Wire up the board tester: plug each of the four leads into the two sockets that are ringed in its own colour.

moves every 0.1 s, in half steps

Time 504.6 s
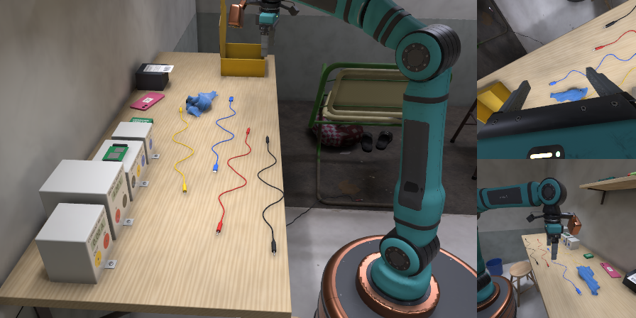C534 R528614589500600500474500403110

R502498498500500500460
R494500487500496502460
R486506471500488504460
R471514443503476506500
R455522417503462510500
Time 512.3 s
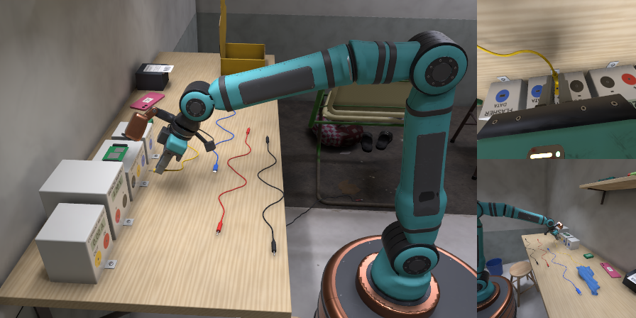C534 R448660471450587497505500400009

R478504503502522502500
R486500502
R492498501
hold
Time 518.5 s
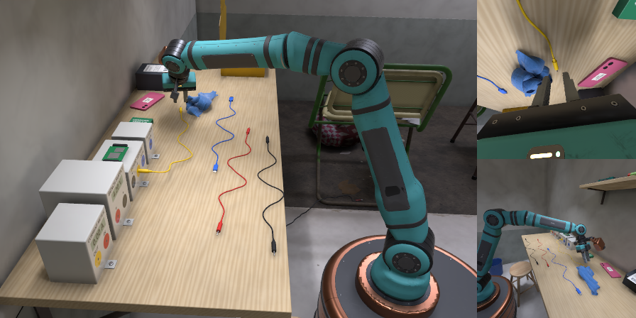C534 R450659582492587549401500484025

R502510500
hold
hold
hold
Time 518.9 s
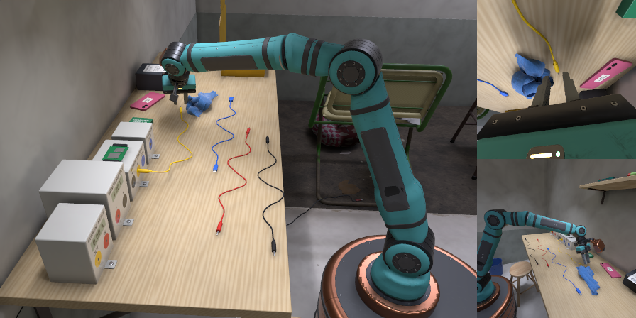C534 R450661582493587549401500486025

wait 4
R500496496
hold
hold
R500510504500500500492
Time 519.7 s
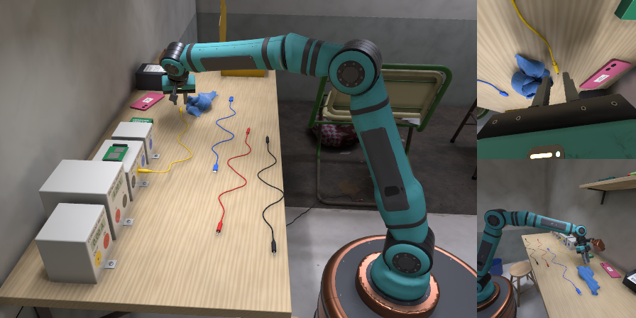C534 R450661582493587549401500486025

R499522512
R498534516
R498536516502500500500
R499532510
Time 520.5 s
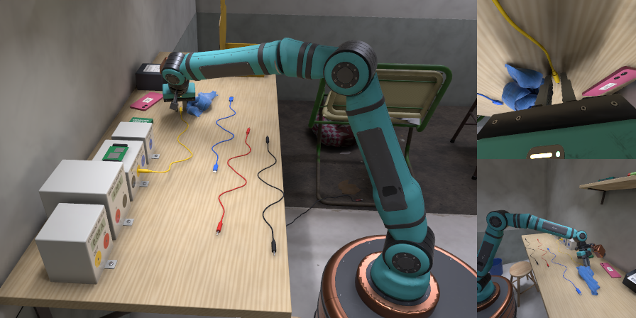C534 R449670585493587550401500486017

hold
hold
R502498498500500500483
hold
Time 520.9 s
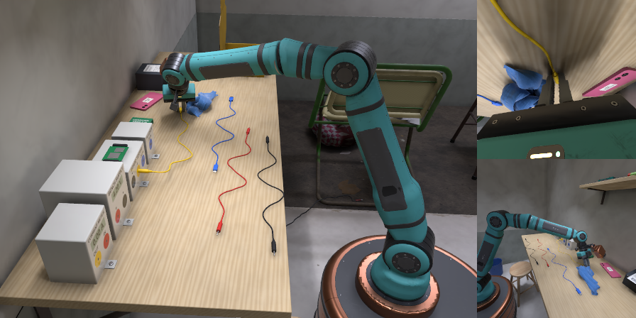C534 R449670585493587550401500486009

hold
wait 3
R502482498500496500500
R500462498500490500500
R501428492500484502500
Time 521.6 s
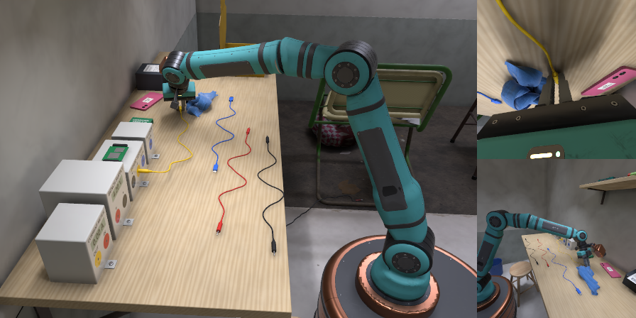C534 R449668585492587549401500483009

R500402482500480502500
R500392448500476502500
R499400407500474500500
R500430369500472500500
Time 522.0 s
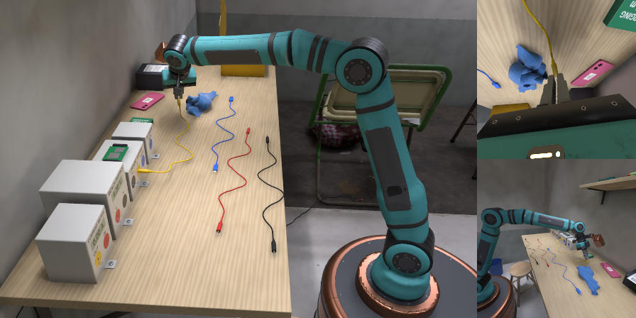C534 R449652577485587548404500470000

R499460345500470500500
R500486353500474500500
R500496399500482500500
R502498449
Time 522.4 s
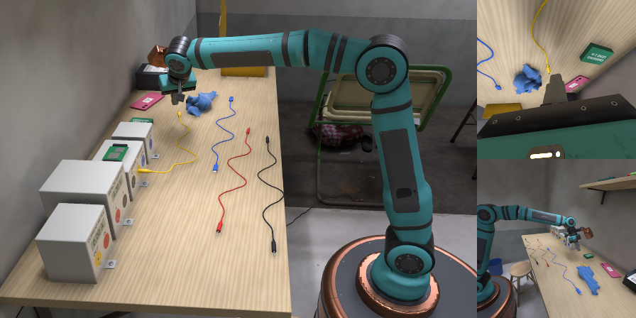C534 R449649556479586546409500458000

hold
R501498496
R502496500500500500525
R503498512500502500500
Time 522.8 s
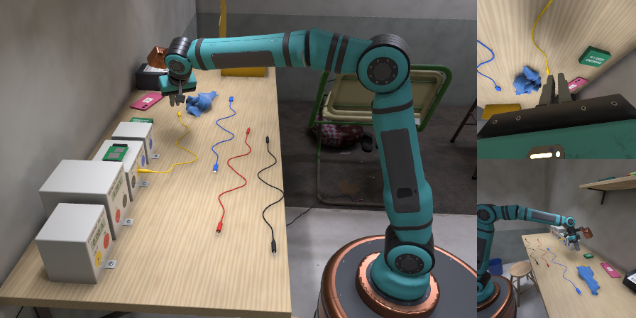C534 R449650555479586546409500458019

R506500532500508500500
R507506554500512500500
R509512571500518500500
R508524578500520500500
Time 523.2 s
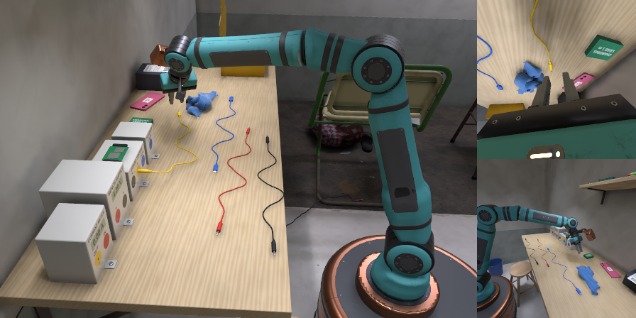C534 R450651564482587547407500464025

R507540572500522500500
R503548554500520500500
R502548534500518500500
R500538518500514500500
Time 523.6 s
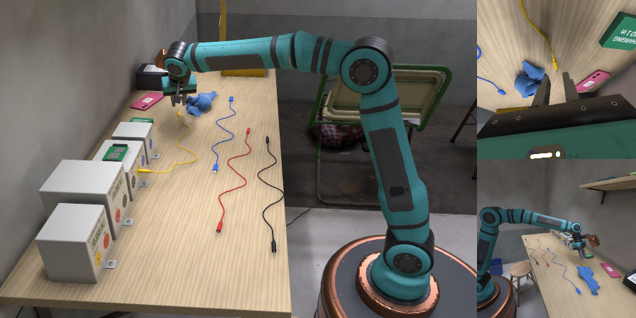C534 R450658572487587548403500474025

R501524508
hold
R502504500
hold
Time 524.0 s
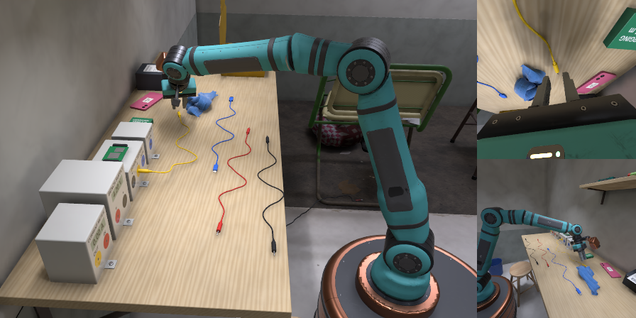C534 R450661573488587548403500477025

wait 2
R500500500
R499516508
R496534515
R496546519
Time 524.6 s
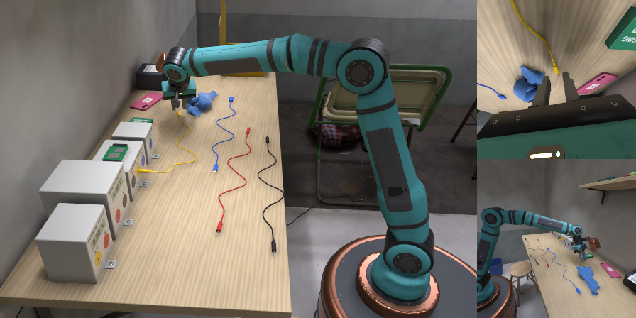C534 R449663574488587548403500477025

R496546517
R499534510
R502520504
R502508500502500502500
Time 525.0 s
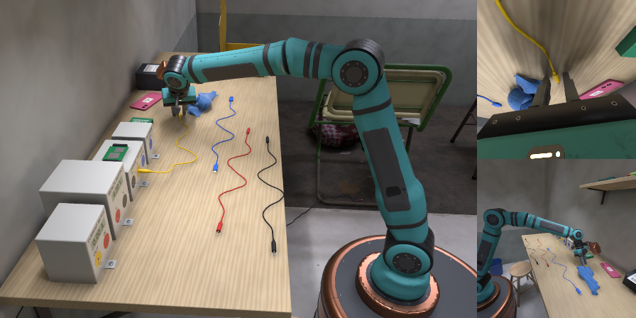C534 R449670576488587548403500477025

R502502500
hold
hold
hold
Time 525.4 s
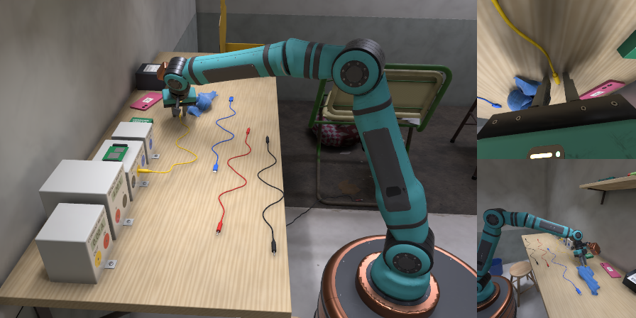C534 R449671577488586549403500477025

R502498498500500500475
hold
hold
hold
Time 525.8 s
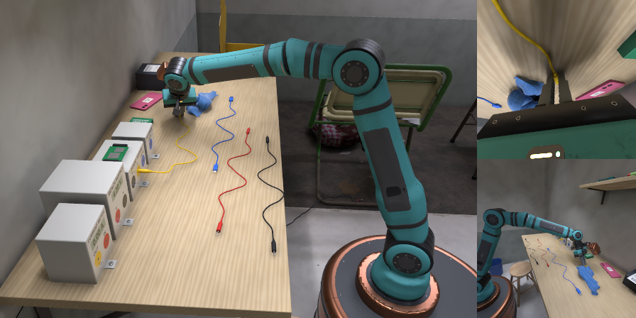C534 R449671577488586549403500477009

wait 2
R500482498500496500500
R500462498500490500500
R499428494500484500500
R500402482500480500500
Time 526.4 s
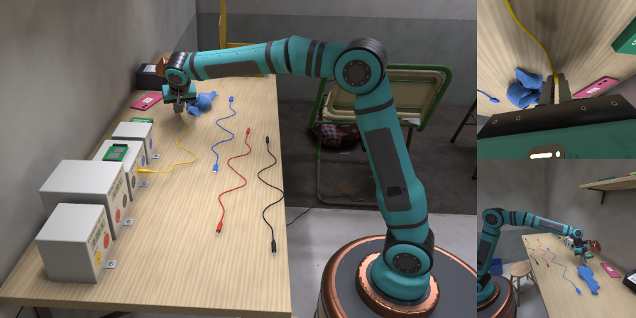C534 R449665576486586548404500471009

R499392446500476500500
R500402405500474500500
R499430365500472500500
R500460341500472502500
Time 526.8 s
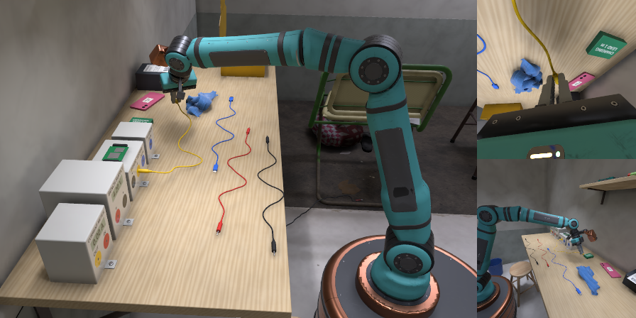C534 R449650562479586546409500458009

R499484329500472502500
R500498325500472500500
R500500325500470500500
R500500325498470500500
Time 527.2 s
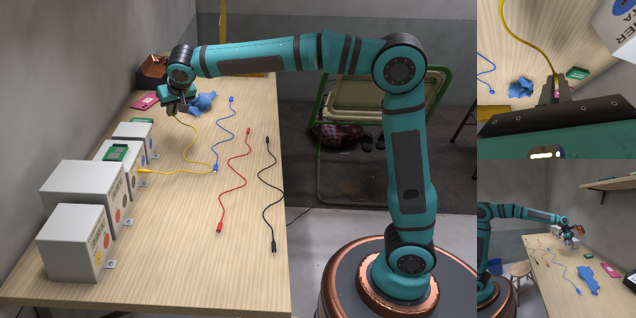C534 R449650535472586543417500445009

R500500325498470500500
R502500322498472500500
R500502323498472500500
R500500323498472500500
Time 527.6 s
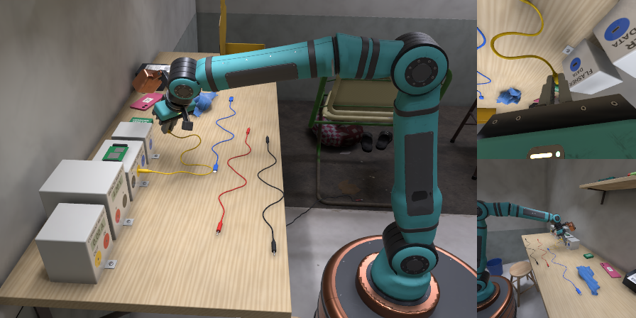C534 R449650507465586538426500432009

R500502325498472500500
R500500325498470500500
R502500324498470500500
R500500325498470500500
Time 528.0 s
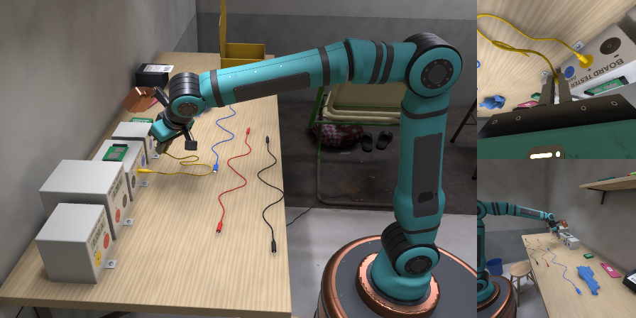C534 R450650479460586532438500421009

R500500325498472500500
R500500325498472500500
R500502325498472500500
R500502325498470500500
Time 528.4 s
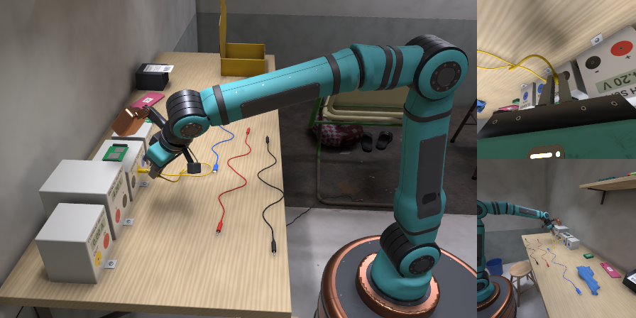C534 R450651451456586525451500413009

R500500323498470500500
R500500323498470500500
R500500323498472500500
R500502325498472500500
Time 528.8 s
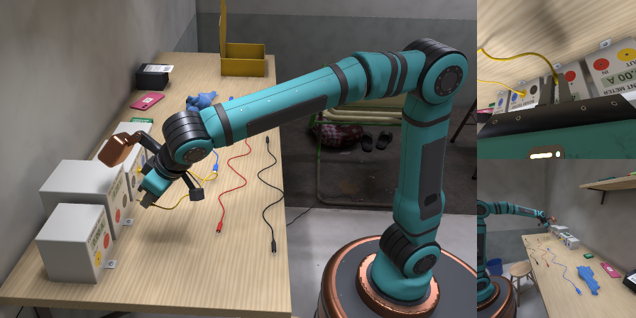C534 R450651424452586518465500406009

R500502325498472500500
R497506329498472500500
R484526355500472500500
R470544391500472500500
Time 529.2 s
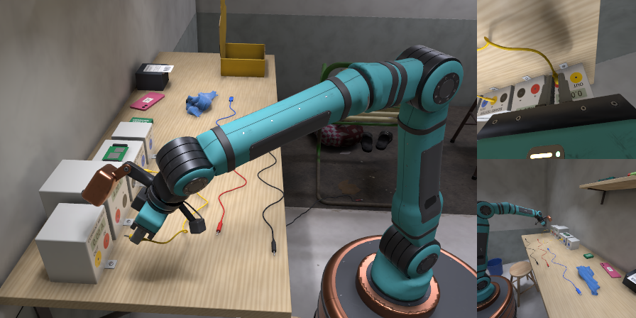C534 R450653398450586511480501402009

R458550437498474500500
R452544472498478500500
R459526493498482500500
R468512500498488500500
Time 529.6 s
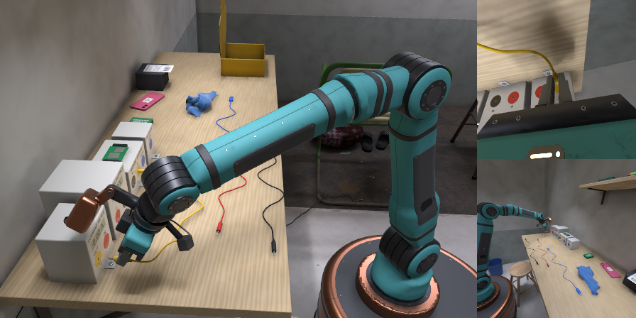C534 R443660392449586504492500400009

R482502500500492500500
R488498501
R494496503500498502500
R498496502
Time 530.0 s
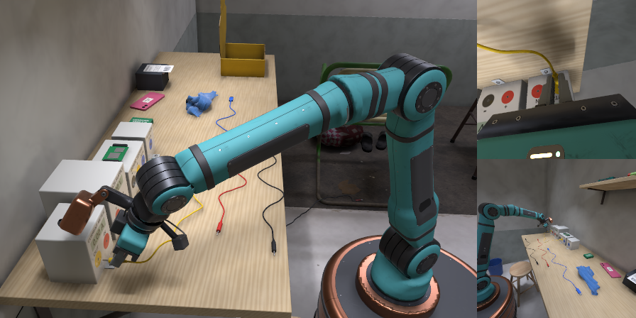C534 R440661392449586503495500400009

hold
hold
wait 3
R503496506
hold
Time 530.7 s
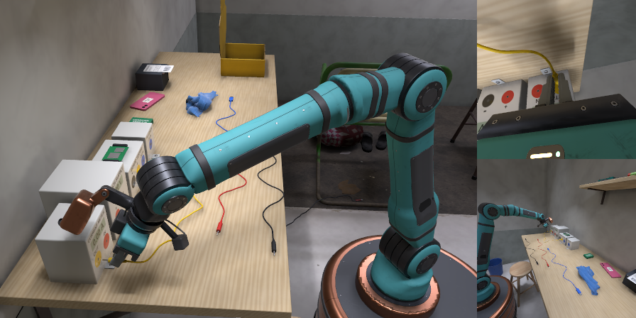C534 R440661392449586503495500400009

hold
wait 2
R498496502
R494496503
R490498503
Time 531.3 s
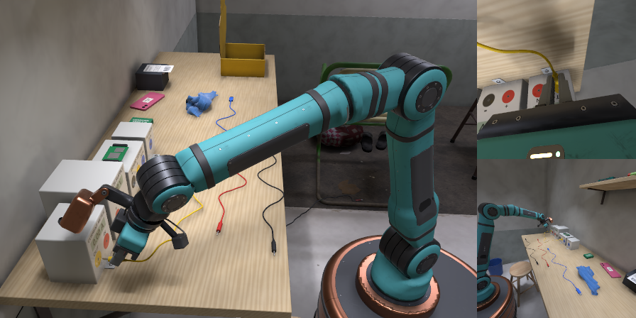C534 R440660393449586503495500400009

R488498503
R484498502
R480496502
R470498504
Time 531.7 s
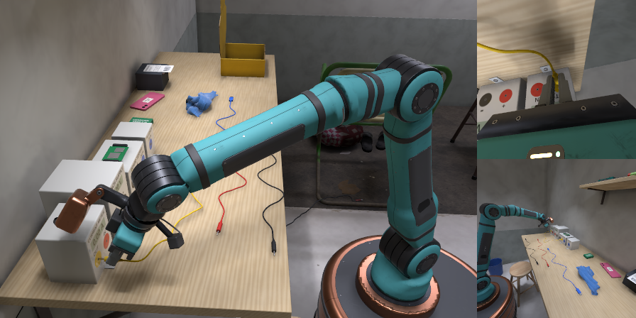C534 R438661393449586502495500400009

R458500505
R465502506
R476500505
R490500503
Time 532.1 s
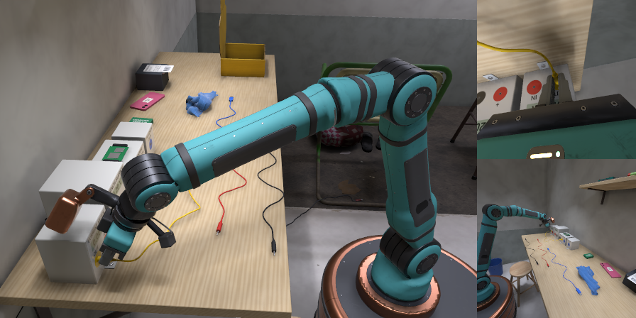C534 R434661393451587502495500400009

R498498502
hold
hold
R499498504
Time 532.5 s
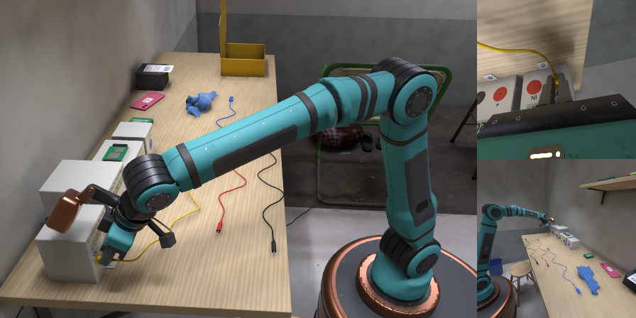C534 R434661393450586502495500400009

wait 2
R500498504
R502498504
hold
R502498504500500500519
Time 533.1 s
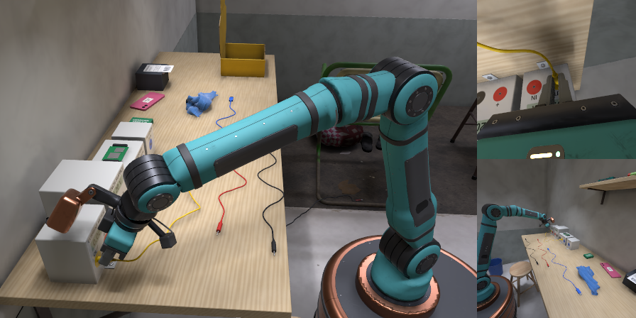C534 R434661393449586502495500400009

hold
hold
hold
hold
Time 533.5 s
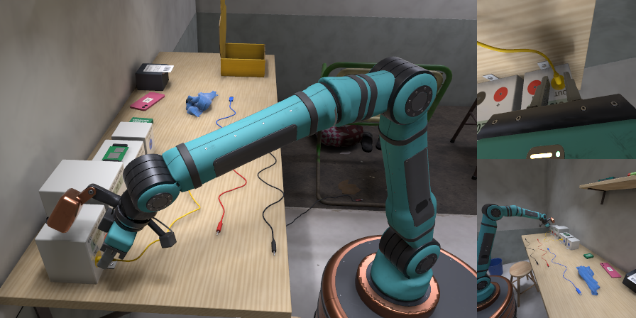C534 R434661393449586502495500400028

R504496501
hold
hold
hold
R512480501
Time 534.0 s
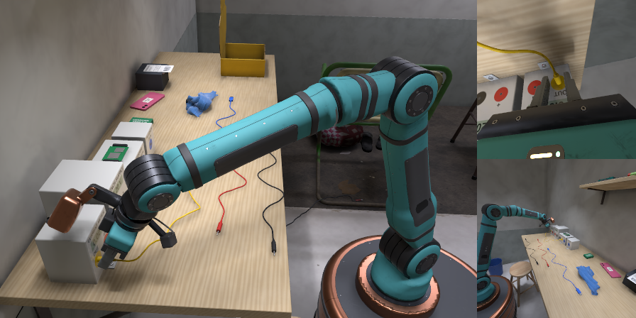C534 R435661393449586502495500400028

R526462499
R546432498500494502500
R562408496500486500500
R577388501500474500500
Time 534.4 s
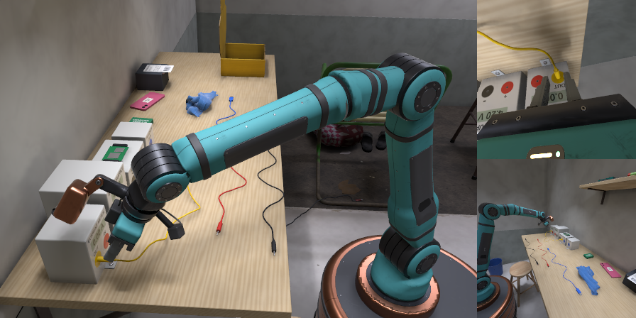C534 R440653393449586501498500400028

R586378507500468500500
R591388537500462500500
R591408567500460500500
R584440604500456500500
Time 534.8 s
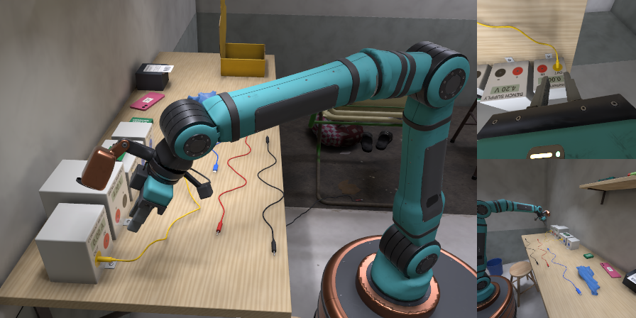C534 R453636397450586492516500401028

R574468626500456500500
R568488641500456500500
R564496645500456498500
R563498647500456498500
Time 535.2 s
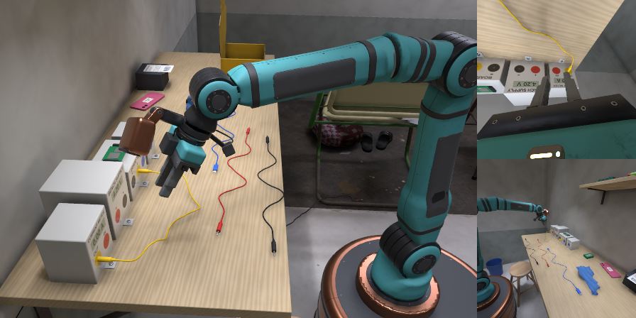C534 R464632417453586480540500408028

R563498647500456498500
R562498645500456500500
R563500647502456500500
R563500647502456500500
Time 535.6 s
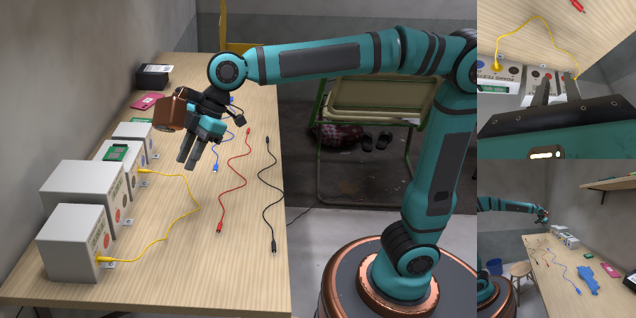C534 R473632441460586469561499420028

R563500647502456500500
R563500647502456500500
R563500647502456500500
R563502647502456498500
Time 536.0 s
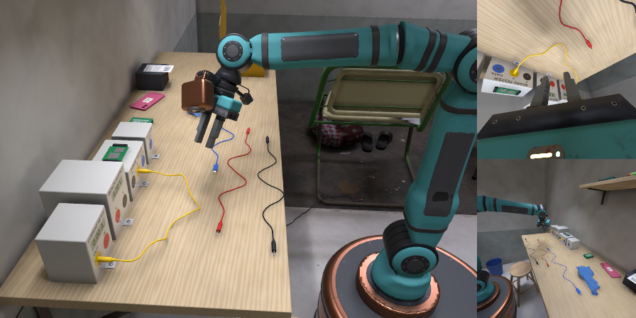C534 R482632464468586460578500437028

R563504647502456498500
R558516646502456498500
R550534639502456498500
R526572608502456498500
